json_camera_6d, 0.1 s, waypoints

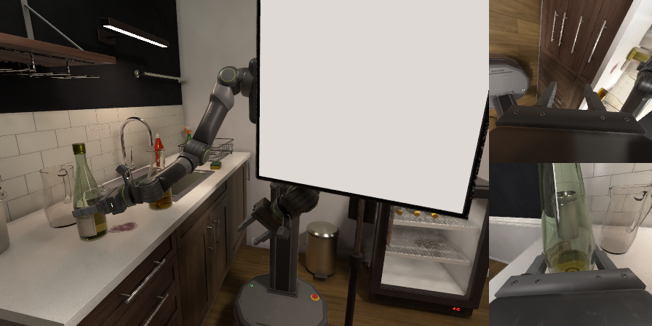R -499 137 798, -97 25 -6, -13 -24 96, 79. L 15 211 759, -64 60 48, -73 -66 -17, 55. Camera 1359, -1 -97 -24
{"right": {"position": [-0.499, 0.137, 0.798], "rotation": [-0.225, -0.939, -0.261, -0.125, -0.238, 0.963], "gripper": 0.079}, "left": {"position": [0.015, 0.211, 0.759], "rotation": [-0.215, 0.459, -0.862, -0.734, -0.658, -0.167], "gripper": 0.055}}

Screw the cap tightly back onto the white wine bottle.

{"right": {"position": [-0.498, 0.125, 0.795], "rotation": [-0.225, -0.940, -0.255, -0.121, -0.233, 0.965], "gripper": 0.069}, "left": {"position": [0.016, 0.211, 0.759], "rotation": [-0.220, 0.454, -0.863, -0.731, -0.663, -0.162], "gripper": 0.055}}
